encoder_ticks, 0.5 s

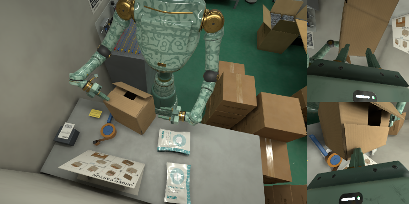R joints 23 31 -1 81 121 -122 49, 450 -279 294, 6 74 -67, -3 67 74, 0. L joints 22 18 -26 62 135 -90 -75, 428 69 231, 0 -99 -16, 100 -1 1, 50. Torso joints 593. Base. Camera 853 147 1148, -46 -14 -87, -26 97 -2
2312,2397,2035,2964,3422,654,2602,0,2301,2251,1753,2757,3589,1029,1191,50,593,0,0,2048

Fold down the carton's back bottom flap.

2317,2374,2016,2973,3386,672,2611,5,2302,2250,1753,2757,3588,1030,1192,50,593,0,0,2048
